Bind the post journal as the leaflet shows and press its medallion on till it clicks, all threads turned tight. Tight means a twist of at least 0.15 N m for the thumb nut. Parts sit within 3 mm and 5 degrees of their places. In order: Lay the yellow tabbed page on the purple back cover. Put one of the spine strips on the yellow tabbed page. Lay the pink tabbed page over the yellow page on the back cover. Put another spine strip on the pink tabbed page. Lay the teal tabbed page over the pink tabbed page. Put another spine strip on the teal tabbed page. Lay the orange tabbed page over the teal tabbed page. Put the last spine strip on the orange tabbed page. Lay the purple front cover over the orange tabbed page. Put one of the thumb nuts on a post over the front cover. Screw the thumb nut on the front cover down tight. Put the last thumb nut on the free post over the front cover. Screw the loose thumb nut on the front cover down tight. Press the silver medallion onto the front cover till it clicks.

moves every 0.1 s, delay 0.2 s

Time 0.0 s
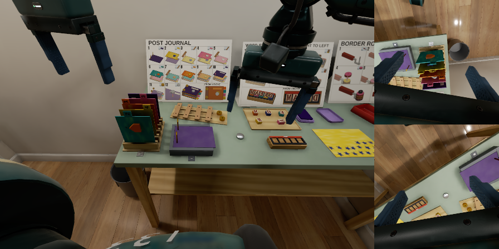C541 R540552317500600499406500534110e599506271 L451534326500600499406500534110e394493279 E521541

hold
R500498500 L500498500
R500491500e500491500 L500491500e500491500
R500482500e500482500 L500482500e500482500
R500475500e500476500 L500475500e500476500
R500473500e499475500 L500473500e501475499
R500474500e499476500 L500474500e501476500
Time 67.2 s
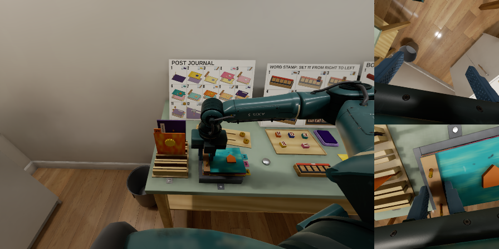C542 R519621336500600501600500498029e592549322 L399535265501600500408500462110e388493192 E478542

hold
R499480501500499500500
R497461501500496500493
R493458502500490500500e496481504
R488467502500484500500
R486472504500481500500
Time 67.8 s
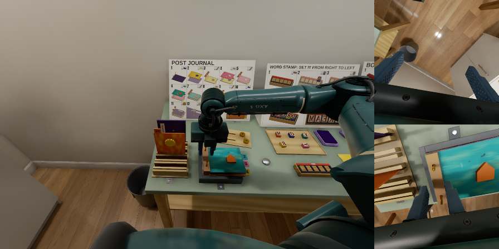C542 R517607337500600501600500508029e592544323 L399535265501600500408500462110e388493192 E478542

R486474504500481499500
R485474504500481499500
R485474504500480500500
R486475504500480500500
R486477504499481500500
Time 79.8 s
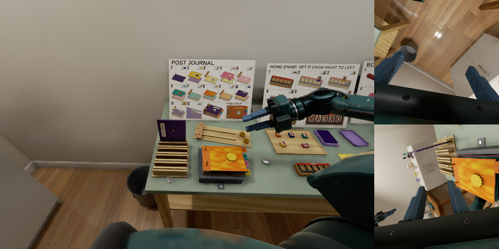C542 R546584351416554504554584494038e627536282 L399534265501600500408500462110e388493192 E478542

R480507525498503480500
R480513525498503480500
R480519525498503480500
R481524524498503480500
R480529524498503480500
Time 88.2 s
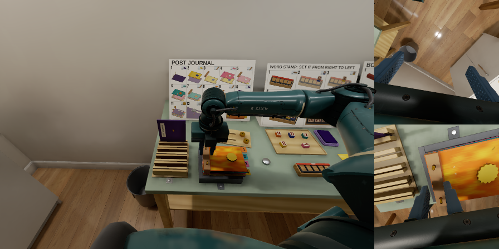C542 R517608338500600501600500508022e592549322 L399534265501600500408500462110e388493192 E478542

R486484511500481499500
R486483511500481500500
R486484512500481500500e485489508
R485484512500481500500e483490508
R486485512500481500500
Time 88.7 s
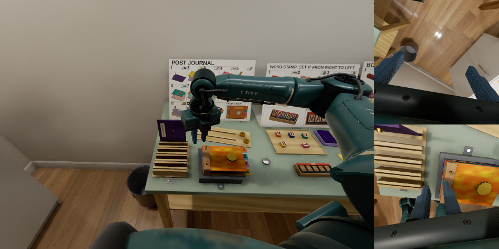C542 R511600343500600501592500538022e584545326 L399534265501600500408500462110e388493192 E478542

R486486511500480500500
R486487511500480499500
R485488512500481500500
R486489512500481500500
R486490511500481500500
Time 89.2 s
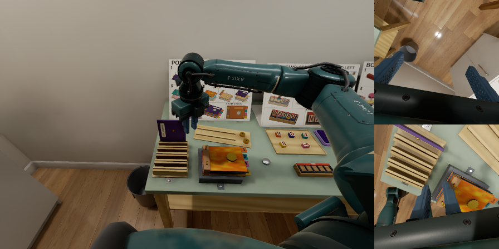C542 R503593349500600501573500568022e576542329 L399535265501600500408500462110e388493192 E478542

R486491511500481500500
R486493512500481500500
R486494512500481500500
R486494511500481499500
R486494511500481499500
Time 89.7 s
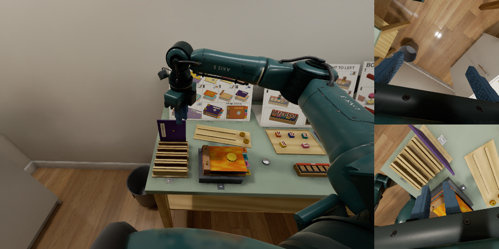C542 R495589356500600500543500590022e567540332 L399535265501600500408500462110e388493192 E478542

R486495511500480500500
R486496511500481500500
R486496511500482500500
R487496510500483500500
R492497507501488500500
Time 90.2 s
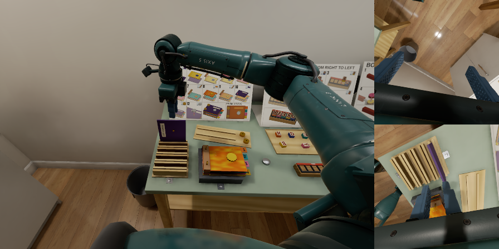C542 R488586361500600500513500599022e558538333 L399535265501600500408500462110e388493192 E478542

R497498503
R500500501500499500500
R500500500
hold
hold
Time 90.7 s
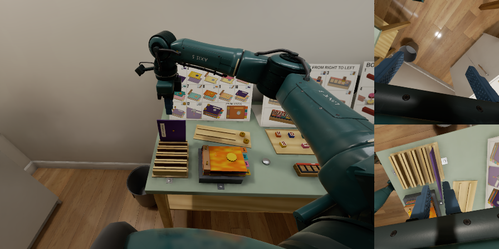C542 R486585363500600500502500600022e555538333 L399535265501600500408500462110e388493192 E478542

R500510500
R500520500
R500526501
R500523501
R499522500
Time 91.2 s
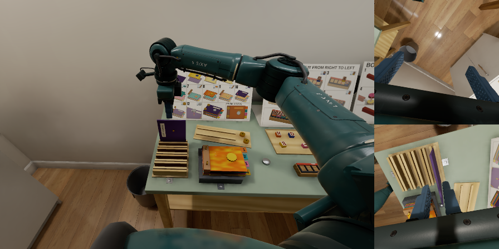C542 R486593363501600500502500600022e555541333 L399535265501600500408500462110e388493192 E478542

R500520500
R500514500
hold
hold
R500500500500500501478
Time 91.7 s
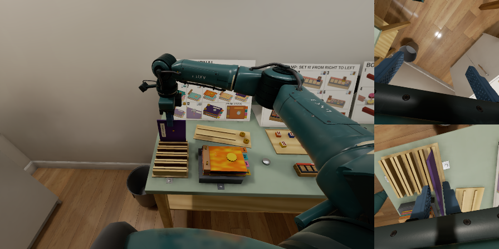C542 R486600363501600500502500600022e555545333 L399535265501600500408500462110e388493192 E478542

hold
R500500500
hold
hold
hold
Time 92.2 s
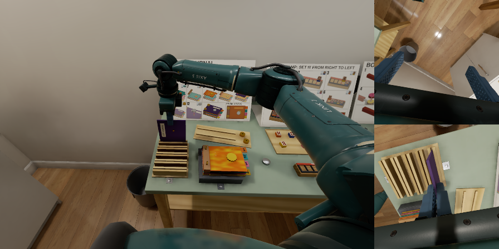C542 R486600363500600500502500600003e555545333 L399535265501600500408500462110e388493192 E478542

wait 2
R500484500
R500468500
R500453500
R502449499
R512450499
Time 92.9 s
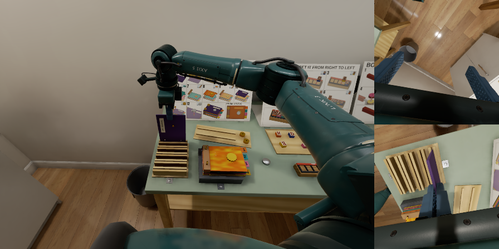C542 R486586363499600500502500600003e555540333 L399535265501600500408500462110e388493192 E478542

R526459499
R541472499
R551484499
R556492499499501501500
R554493498498502502500
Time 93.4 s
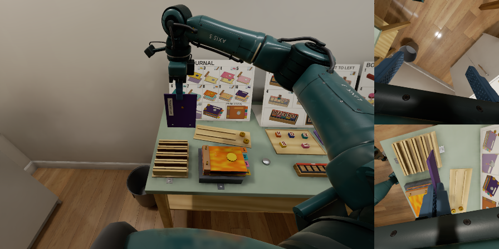C542 R504570362499600500502500600003e568532331 L399535265501600500408500462110e388493192 E478542

R542498499494506505500
R528502500491510508500
R519505501490512510500
R515505501490512510500
R513506500489513511500
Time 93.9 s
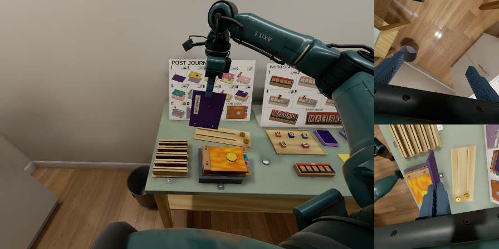C542 R522570362486598489516514598003e587535325 L399535265501600500408501462110e388493192 E478542

R512507499489513511500
R514509498490512511500
R514509498490512511500
R514509497490512511500
R514510496490513511500
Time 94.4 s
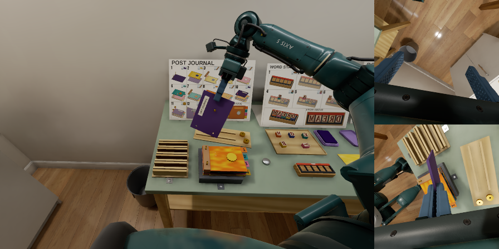C542 R528574362465591477531534589003e597540320 L399535265501600500408500462110e388493192 E478542

R513511495490513511500
R513512494489512510500
R513512494489512510500
R513512493490512511500
R513513491490512511500
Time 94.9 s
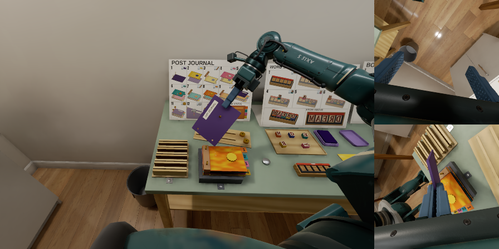C542 R536580359441576472542559570003e607544312 L399535265501600500408500462110e388493192 E478542

R512513490490512511500
R511514490490512511500
R511514489490512511500
R511514488489512511500
R510515487489512511500
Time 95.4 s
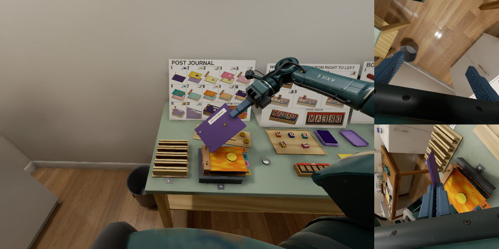C542 R541586354423559474541576550003e616546301 L399535265501600500408500462110e388493192 E478542

R509516486490513511500
R508515485490513511500
R507514484490512511500
R507515484489512511500
R506516483489512511500
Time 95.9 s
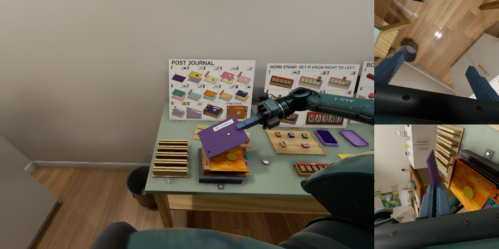C542 R546594347409538484534591525003e622543292 L399535265501600500408500462110e388493192 E478542

R505515483490512511500
R505514483490512511500
R505514483490511510500
R503513489494507506500
R501510496
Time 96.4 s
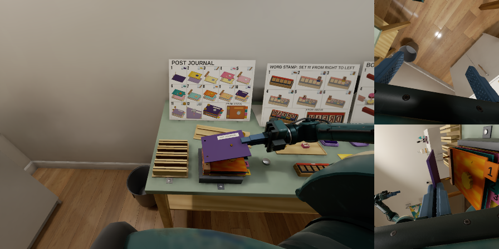C542 R549602338402518500518598501003e625541287 L399535265501600500408500462110e388493192 E478542

R499506500
R500503500
R500501500
hold
hold
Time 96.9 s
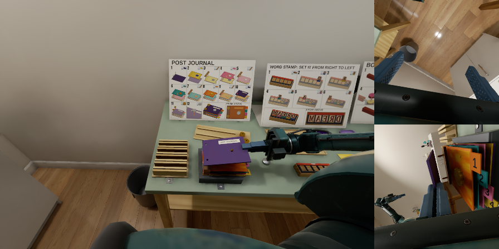C542 R549605337401517502517599500003e624542288 L399535265501600500408500462110e388493192 E478542

R500501500500500501500
R501503500500501501500
R501505500
R501506500
R500506500
R499506500
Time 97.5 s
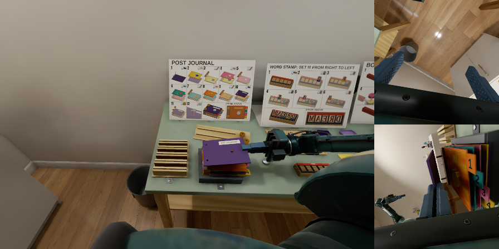C542 R549607337401516503516599499003e624543288 L399535265501600500408500462110e388493192 E478542

R499505500
R500504500
hold
hold
hold
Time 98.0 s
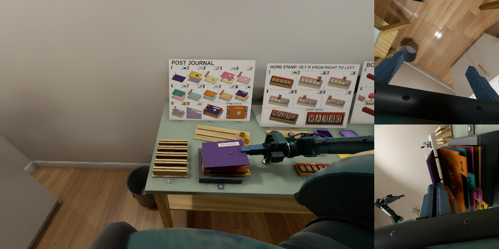C542 R549609337401516503516599499003e623544289 L399535265501600500408500462110e388493192 E478542

R500503500
R500506500500500500527
hold
R500502500
hold
hold
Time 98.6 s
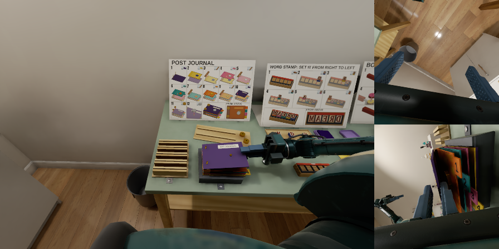C542 R549611337401516503516599499024e623545290 L399535265501600500408500462110e388493192 E478542

hold
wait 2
R512499500
R523499500500500500510
R527499501501499498500
R522499503503497495500
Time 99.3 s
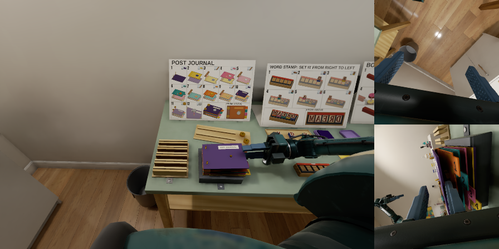C542 R554611337401516503516599499031e624544289 L399535265501600500408500462110e388493192 E478542

R513498506505493491500
R506497509507491487500
R502497511508491485500
R502497511508491485500
R502497512507490486500
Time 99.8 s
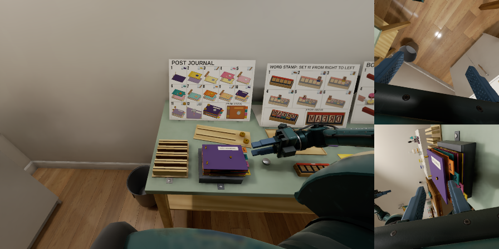C542 R560610340406533494532594512040e624542288 L399535265501600500408500462110e388493192 E478542

R503497512507490486500
R503498512508491486500
R503498512508491485500
R503500511508491485500
R503500512508490485500
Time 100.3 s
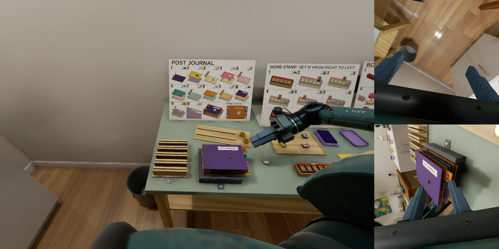C542 R562608347421560484553578533040e623542290 L399535265501600500408500462110e388493192 E478542

R504502513507490486500
R504503513507491486500
R504505513508491486500
R504505513508490485500e494500511
R504506513508491485500e492501513
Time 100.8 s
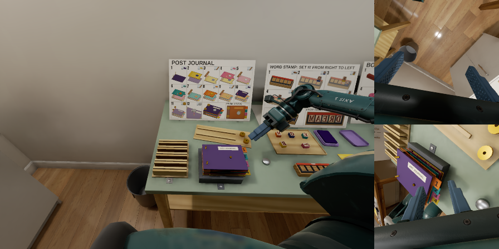C542 R564610353440578482562559551040e620545295 L399535265501600500408500462110e388493192 E478542

R504506514508491486500
R504509513508491486500
R505509514508491486500
R505509513507490485500
R504509514507490485500
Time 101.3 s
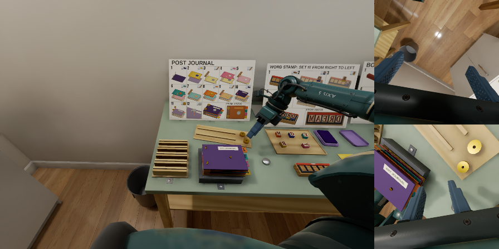C542 R566613360465593486564534569040e616546301 L399534265501600500408500462110e388493192 E478542

R504510515508491485500
R505510515508491486500
R504508515508491486500
R504507513507491487500
R503505508505494491500
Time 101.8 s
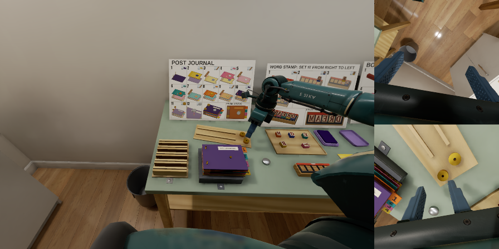C542 R568619368494600497555506583040e611548307 L399534265501600500408500462110e388493192 E478542

R501503504
hold
hold
hold
R500516496
R499530493
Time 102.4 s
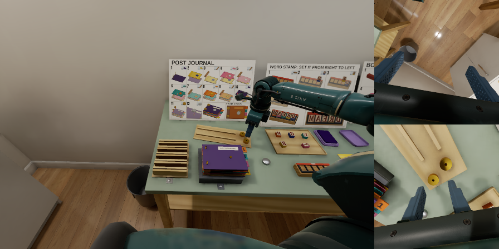C542 R569620370500600500552500585040e609549308 L399534265501600500408500462110e388493192 E478542

R499534494
R499526498
R499515500
hold
hold
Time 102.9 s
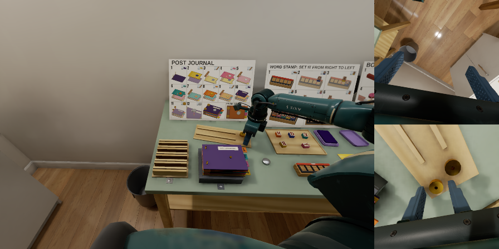C542 R568633368500600500552500585040e608553309 L399534265501600500408500462110e388493192 E478542

hold
R500500500500500500460
hold
hold
hold
hold
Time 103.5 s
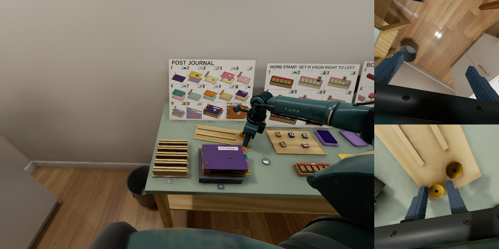C542 R568633368500600500552500585024e608553309 L399534265501600500408500462110e388493192 E478542

hold
hold
R498486499500496500500
R495474498500492500500
R492475497500487500500
R489485495500483500500
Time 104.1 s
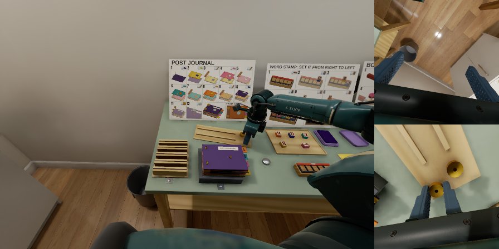C542 R567626367500600500545500589023e609551308 L399534265501600500408500462110e388493192 E478542

R488491495500481500500
R488491495500480500500
R488491495500480500500
R488491495500480500500
R488491496500480500500e497496504
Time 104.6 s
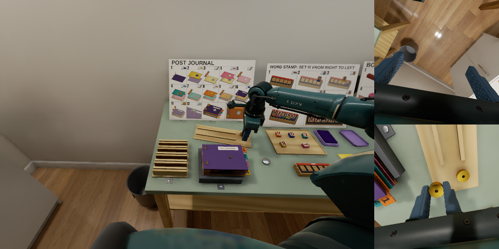C542 R561621365500600500515500599023e609550308 L399534265501600500408500462110e388493192 E478542

R488491496500481500500e497495504
R488492495500481500500
R488492494500481499500
R488491495500480499500
R488491496500480500500
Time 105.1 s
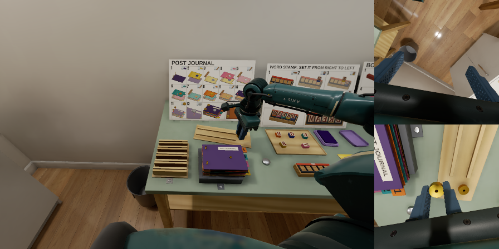C542 R555617362500600501477499597023e608549310 L399535265501600500408500462110e388493192 E478542

R489491496499481500500
R488492495499481500500
R488492495500480500500
R488492495500480500500
R488492495500481500500
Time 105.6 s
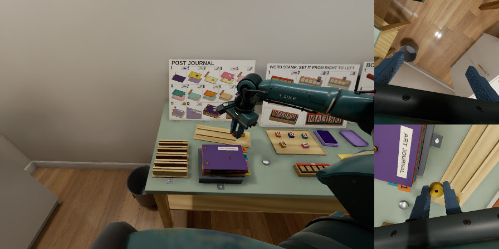C542 R549613360500600500447500585023e606548312 L399535265501600500408500462110e388493192 E478542

R488492495500481500500
R488493495500480500500
R488493495500480500500
R488494495500480500500
R488494496500481500500
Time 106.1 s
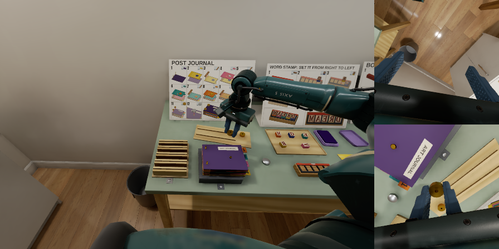C542 R543609357500600500421500561023e604548314 L399535265501600500408500462110e388493192 E478542

R488495496500481500500
R488495495500481500500
R488496495500480500500
R489497495500480500500
R488498495500480500500
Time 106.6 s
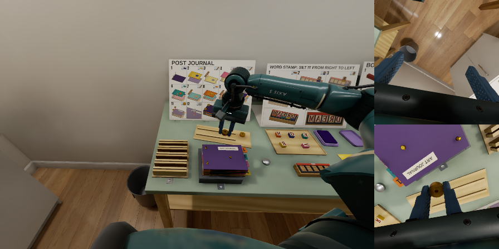C542 R536606355499600500403499525023e601548316 L399535265501600500408500462110e388493192 E478542

R488498495500481499500e493497506
R488500495500481499500
R488501495500481500500
R488503495500481500500
R488504496500480500500
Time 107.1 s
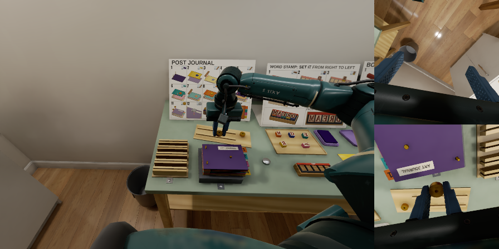C542 R530605352500600500400500491023e598547319 L399534265501600500408500462110e388493192 E478542

R488505496500480500500
R489505496500481500500
R489505495500481500500
R489504495500483500500
R493502497500489500500
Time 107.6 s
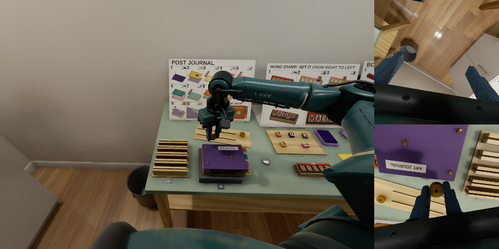C542 R524608350500600500409500459023e594549321 L399534265501600500408500462110e388492192 E478542

R497501499500495500500
hold
hold
hold
R494504492
R489508485
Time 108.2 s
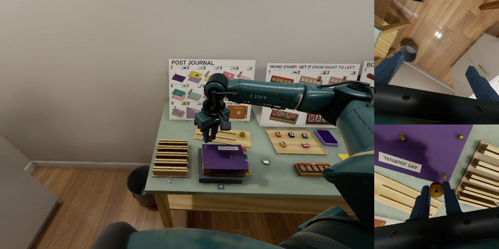C542 R522609349500600500413500450023e593549322 L399534265501600500408500462110e388493192 E478542

R491507488
hold
hold
R500500500
hold
R500502500
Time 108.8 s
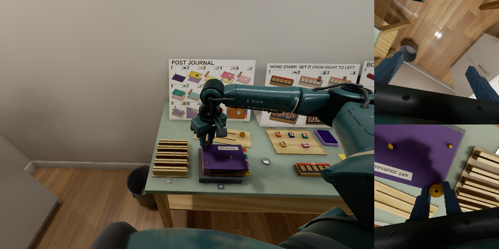C542 R520611345500600500413500450023e591551322 L399534265501600500408500462110e388493192 E478542

R500504500
R500506500
R500506500
R500506500
R500504500
R500502500
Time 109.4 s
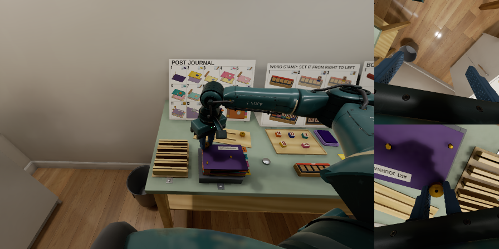C542 R520613345500600500413500450023e591552322 L399534265501600500408500462110e388493192 E478542

hold
hold
R500500500500506500500
R500501500500523500500
R500501500500539500500
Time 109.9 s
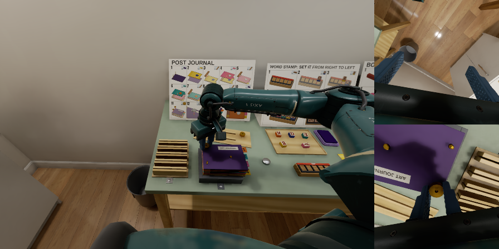C542 R520614345500600500412500453023e591552322 L399534265501600500408500462110e388493192 E478542

R500502500500547500500
R500502500500548501500
R499502500500549501500
R499502500500549501500
R499502500500549501500
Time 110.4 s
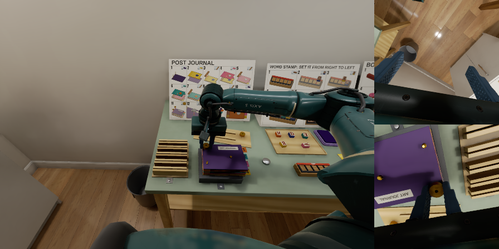C542 R520614345500600500404500529023e591554322 L399534265501600500408500462110e388493192 E478542

R499502500500548501500
R499502500501548501500
R499501500501548501500
R499501500500549501500
R499501500500549501500
